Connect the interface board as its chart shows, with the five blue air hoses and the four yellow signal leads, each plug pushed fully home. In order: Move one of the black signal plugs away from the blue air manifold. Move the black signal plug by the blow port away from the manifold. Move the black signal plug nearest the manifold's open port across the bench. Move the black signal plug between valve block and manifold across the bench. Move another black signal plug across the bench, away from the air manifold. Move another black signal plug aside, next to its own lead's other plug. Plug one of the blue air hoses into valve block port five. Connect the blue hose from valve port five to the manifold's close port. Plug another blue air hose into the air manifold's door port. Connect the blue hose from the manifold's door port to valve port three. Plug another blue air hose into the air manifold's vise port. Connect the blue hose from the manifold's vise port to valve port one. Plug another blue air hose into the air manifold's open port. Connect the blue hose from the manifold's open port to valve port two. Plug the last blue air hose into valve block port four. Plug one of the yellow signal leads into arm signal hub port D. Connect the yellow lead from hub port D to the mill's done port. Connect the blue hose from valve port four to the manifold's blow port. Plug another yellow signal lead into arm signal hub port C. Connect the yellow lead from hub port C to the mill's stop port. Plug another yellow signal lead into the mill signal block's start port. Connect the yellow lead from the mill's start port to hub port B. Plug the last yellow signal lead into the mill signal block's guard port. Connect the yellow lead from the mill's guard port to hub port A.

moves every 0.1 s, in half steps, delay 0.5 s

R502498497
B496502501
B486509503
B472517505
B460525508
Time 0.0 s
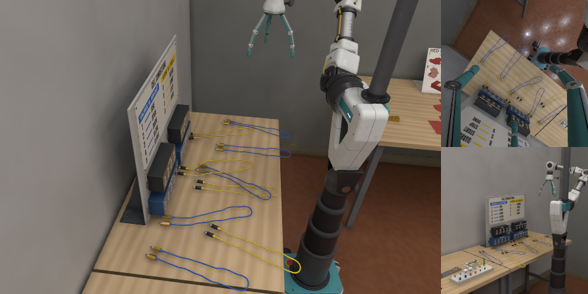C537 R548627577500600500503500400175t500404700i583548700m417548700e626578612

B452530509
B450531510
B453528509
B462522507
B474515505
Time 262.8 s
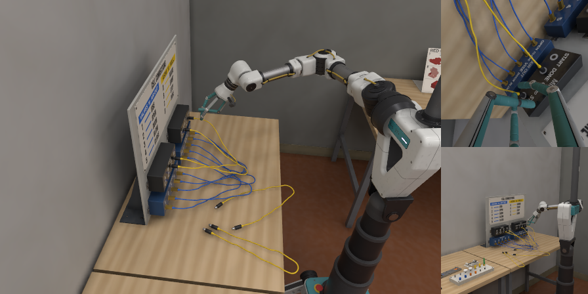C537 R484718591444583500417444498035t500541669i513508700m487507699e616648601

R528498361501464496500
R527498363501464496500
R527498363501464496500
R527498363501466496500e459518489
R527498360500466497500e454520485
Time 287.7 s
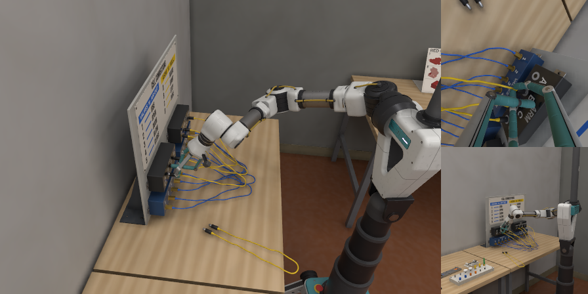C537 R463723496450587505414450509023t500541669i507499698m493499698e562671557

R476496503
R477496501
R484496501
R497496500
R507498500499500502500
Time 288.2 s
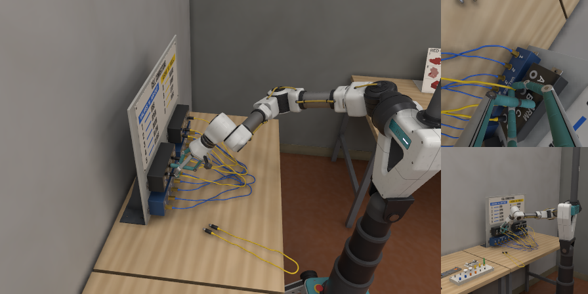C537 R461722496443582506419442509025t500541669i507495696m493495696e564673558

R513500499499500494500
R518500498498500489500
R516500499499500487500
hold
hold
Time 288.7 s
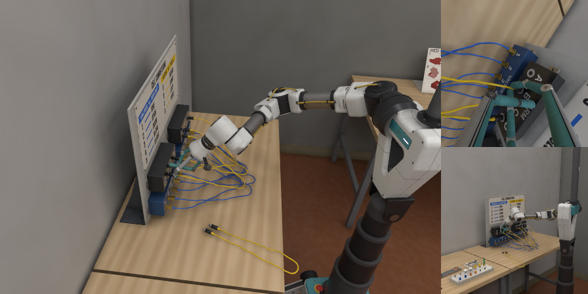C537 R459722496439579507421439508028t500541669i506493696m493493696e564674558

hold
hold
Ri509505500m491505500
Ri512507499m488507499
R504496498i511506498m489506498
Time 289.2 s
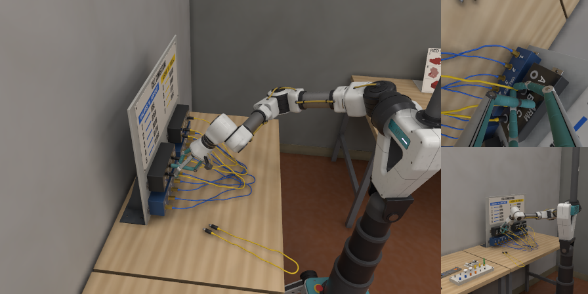C537 R462723496444582506418443509023t500541669i507500698m494500698e564673558

Ri508504500m492504500
Ri499501502m500501502
Ri496500503m503500503
Ri495499502m505499502
hold
Ri498500500
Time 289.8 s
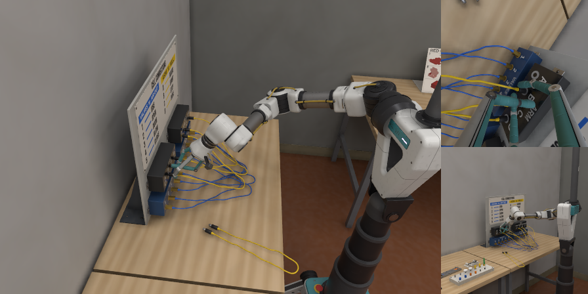C537 R462723496444583506418444509036t500541669i515506697m486506697e564673558

Ri499500500
hold
hold
R517480493e500486510
R535466485e501484513
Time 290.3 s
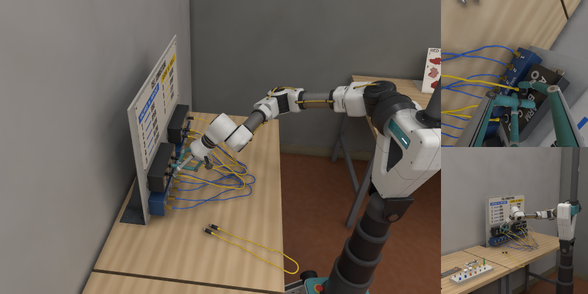C537 R462723496444583506418444509036t500541669i515508700m485508699e564673558

R557472464500504500500
R573496441500506497500
R582522421500510497500
R588538412500512497500
R593546411500516497500
R597548414501520496500e492546445
R600550416499524494500e492546438
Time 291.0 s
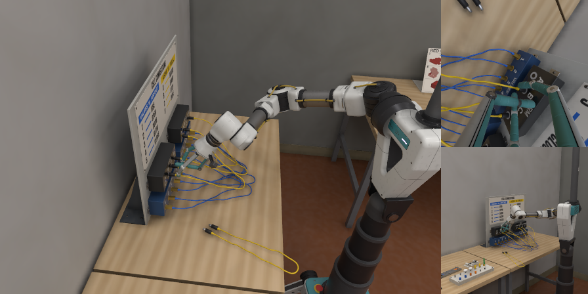C537 R466719494444583506418444509035t500541669i514508700m486508699e564672560

R602550417499524494500e492548434
R602552420499526494500e498554430
R600550423499524494500e501556428
R584552432499522494500e504552432
R563552441499520494500e505544440
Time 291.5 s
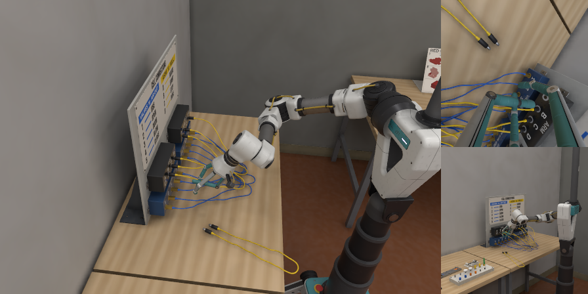C537 R485728477447584511418446518035t500541669i514508700m486508699e562680551

R528548463
R498538482
R486524495
hold
hold
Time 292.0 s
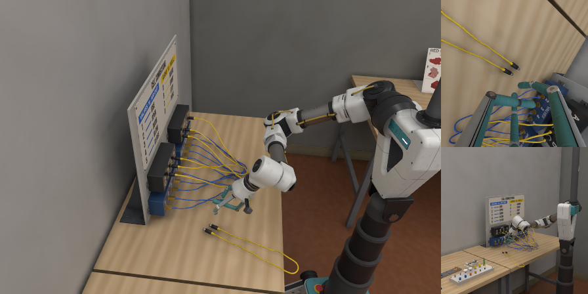C537 R504738463453586519420449532035t500541669i514508700m486508699e562690537

R501500498
hold
hold
hold
R502518497500502500500
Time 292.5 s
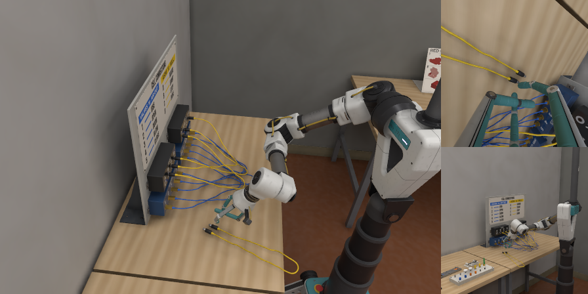C537 R505745460455587521421450536035t500541669i514508700m486508699e562694531

R504540498500504500500
R505560496
R505564496502504501500
R505556496e512516496
R504544498
R502528497
hold
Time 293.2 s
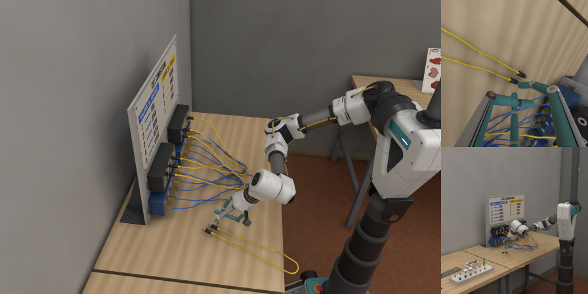C537 R505747460455587521421450536035t500541669i514508700m486508699e563695531

hold
R501498498
hold
hold
hold
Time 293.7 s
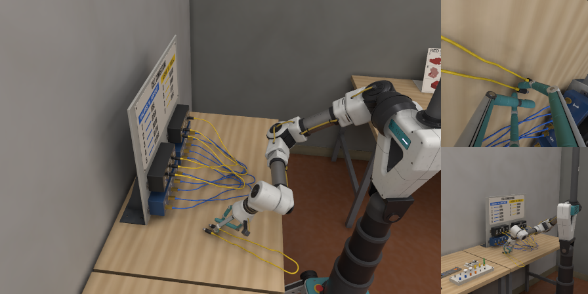C537 R505758459455587522422450537035t500541669i514508700m486508699e565698530

Ri500499500
R503496500
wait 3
Ri487493496m511494498
Rm513493497
Rm511494497
R502498497i488495497m514493495
Ri481494495m520491492
Ri478494493m524491489
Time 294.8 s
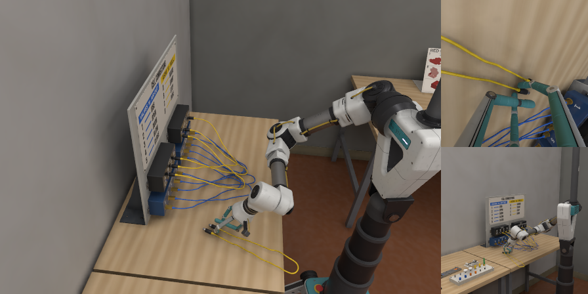C537 R505759460455587522422450537035t500541669i513507700m486508699e565699530

Ri475495490m526493489
Ri472496488m527495488
Ri471498488m528497488
hold
hold
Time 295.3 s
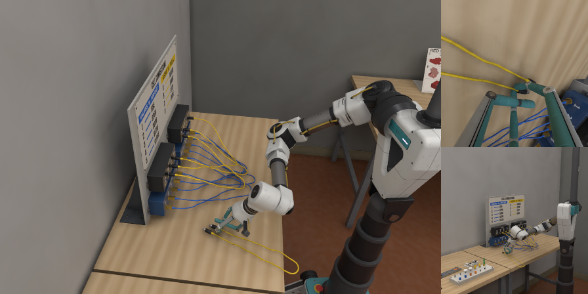C537 R505758460455586522422450537024t500541669i507501698m492502699e565698530

R492474504500496500500
R481448513500492500500
R465412526500486500500e480454542
R455394540500482500500e477440554
R447384556500480500500e479430568
R444384566500478500500e486428576
R440384575500478500500e496428580
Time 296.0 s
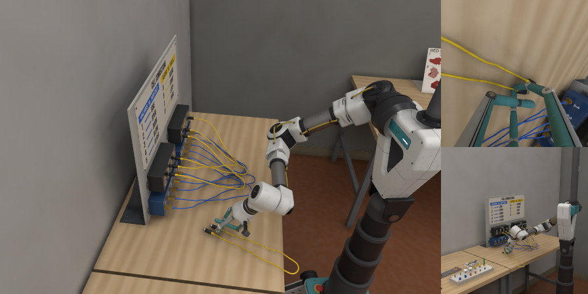C537 R505758459455587522422450537023t500541669i505501698m492502699e565698530

R443388582500478500500e503430583
R453398596500480500500e516434592
R468414612500484500500e531440602
R489432628500486500500
R502444638500490500500
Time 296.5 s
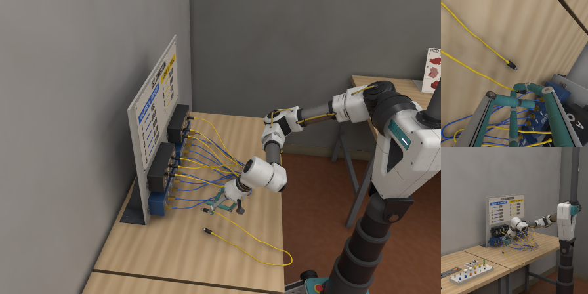C537 R497741466453587517419450529023t500541669i505501698m492502699e562687540

R511454642500490500500
R514460644500492500500
R515462642500492500500e591450607
R514466644500492500500e596446601
R513472646e598446590
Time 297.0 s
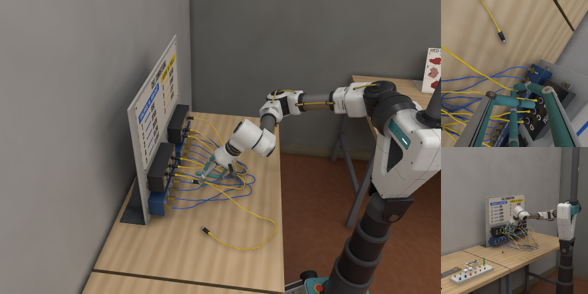C537 R487721484451587510415450518023t500541669i505501698m492502699e565675559

R513482646e599448581
R515494647503498500500
R512500647
R512502647500498500500
R512502647500498500500
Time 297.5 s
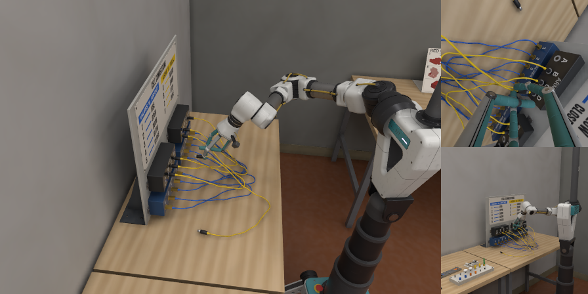C537 R489713516450587506414450512023t500541669i505501698m492502699e581666581

R514504648
R513506646
R508528639
R500548626
R476560601
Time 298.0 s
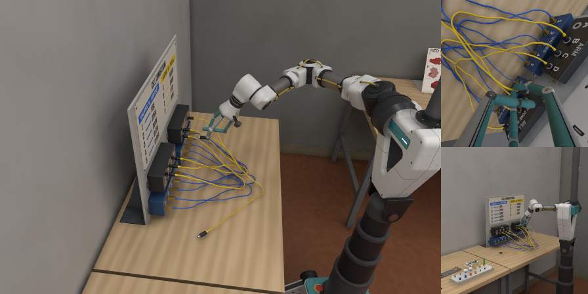C537 R490711543450587506414450510023t500541669i505501698m492502699e600657595

R451556573
R437538541
R437522520502500501500
R457506506
hold
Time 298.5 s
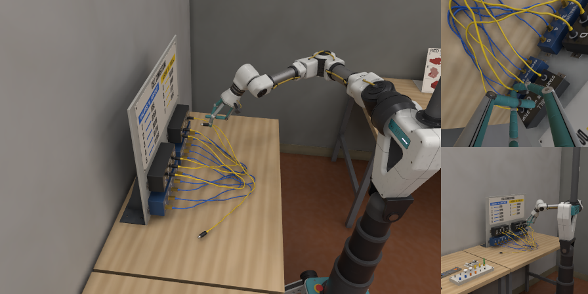C537 R492716574451587505414450509023t500541669i505501698m492502699e615650601

R494496498
hold
hold
hold
hold
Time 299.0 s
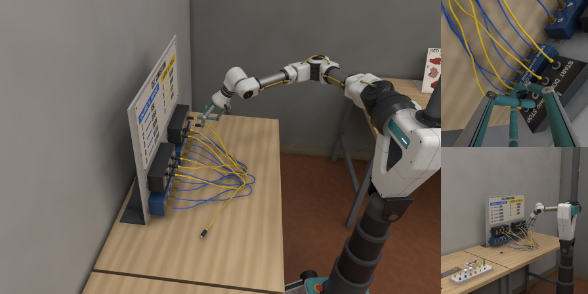C537 R482724585451587505414450509023t500541669i505501698m492502699e608655598

R495494497500502500500
R485490497500504500500
R478488497500506500500e478504490
R480490498
R483492496
R488494499
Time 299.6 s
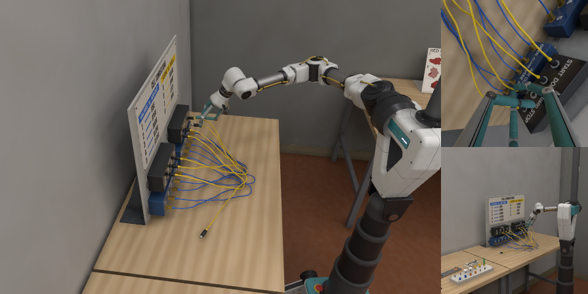C537 R480724585450587505414450509023t500541669i505501698m492502699e607655598

R490496498
R488496499
R488496499
R490494500
R491494499
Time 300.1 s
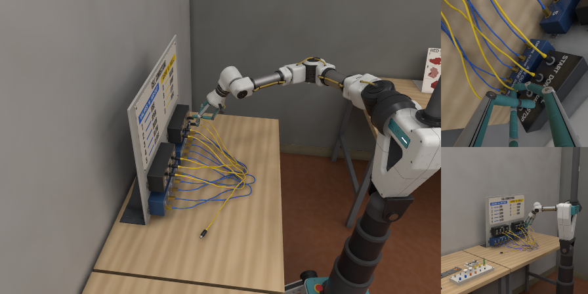C537 R476723585451587507414450511023t500541669i505501698m492502699e604656596

R490494498
hold
R494496498
hold
hold
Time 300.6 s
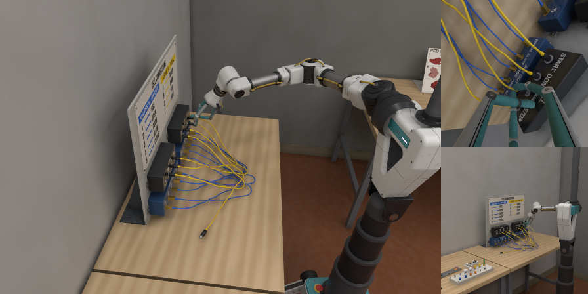C537 R474723585451587507414450511023t500541669i505500698m492501699e601657595

R494496498
R490496498
hold
hold
hold
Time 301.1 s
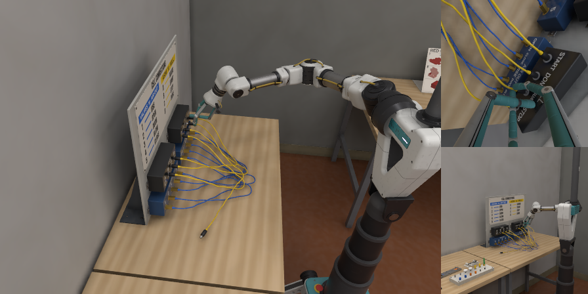C537 R473722585451587507414450511023t500541669i505499698m492500698e600657594

hold
R493496500500500510500
R490496500502500518500
R490498500503500524500
R487496498503500524500
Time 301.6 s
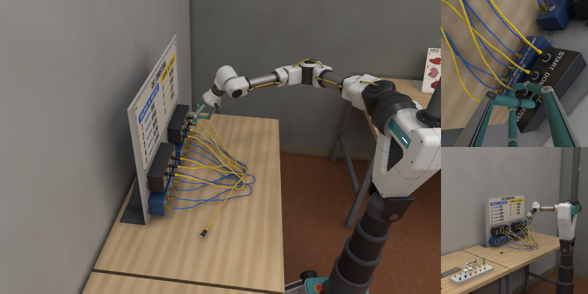C537 R472722585451587507414451511024t500541669i505498697m492499698e599658594

R483496496502500518500
R480492498
hold
hold
R495496497
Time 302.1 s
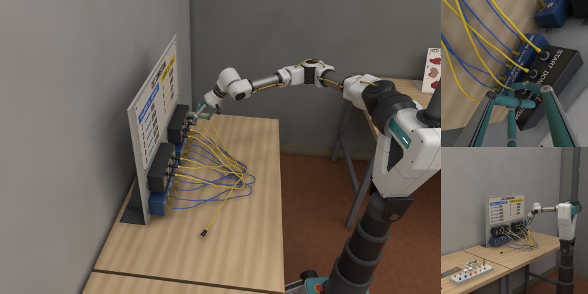C537 R471722586444583508418444511025t500541669i505495697m491496697e602658595

R508500496
R517500497499500494500
R521500495498500489500
R516498494499500487500
hold
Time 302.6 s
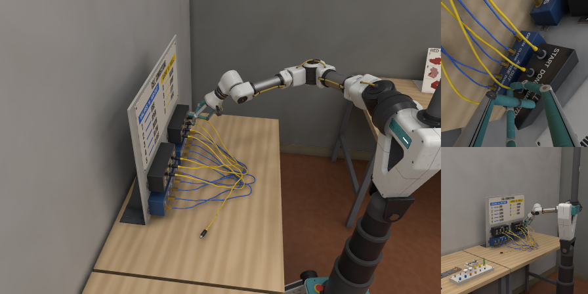C537 R469722585440580508421439511028t500541669i504492696m491493696e603658596

R508496496
hold
R507496497
hold
Ri513507500m490506500
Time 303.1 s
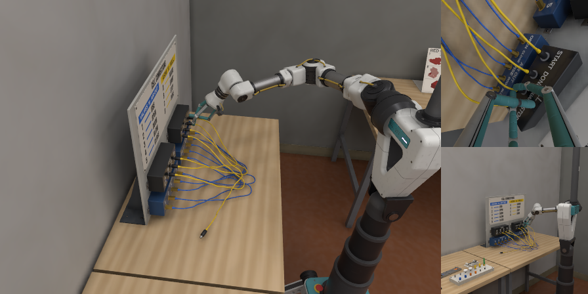C537 R472723585444582508419443511023t500541669i505500698m491501699e604657596

Ri511506499m487507499
Ri511505498m487506499
Ri506503500m494503500
Ri500501502m504499501
Ri498500503m507498502
Ri497499501
Ri498499500
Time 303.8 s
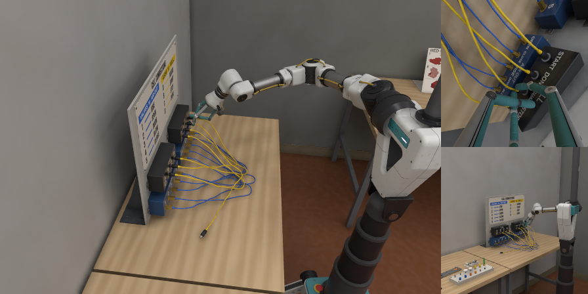C537 R473723585445583508418444511033t500541669i512506698m486506698e604657596

hold
hold
R517476493
R535458485
R560448463500496500500
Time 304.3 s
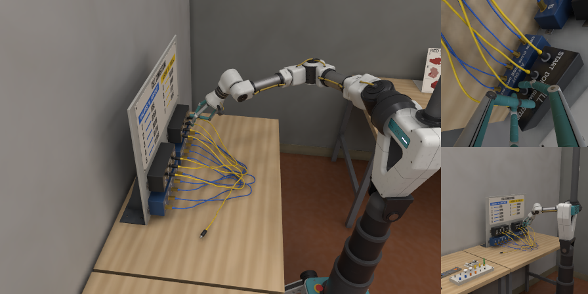C537 R473723585445583508418444511036t500541669i515508699m485507700e604657596

R577454439500492500500
R579470411498488499500
R571482391500484497500
R548492375500478497500
R527500367501472498500
R511506362501470498500e468520487
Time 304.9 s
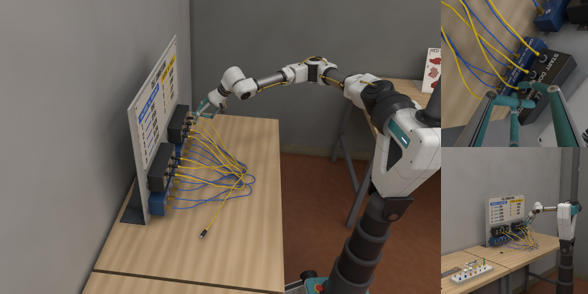C537 R477718583444583508418444511035t500541669i514507699m486507700e607655598

R502508360500468497500e457526482
R498506360500470497500e446526477
R497508361500470497500
R497506361501470498500
R498508360501468498500
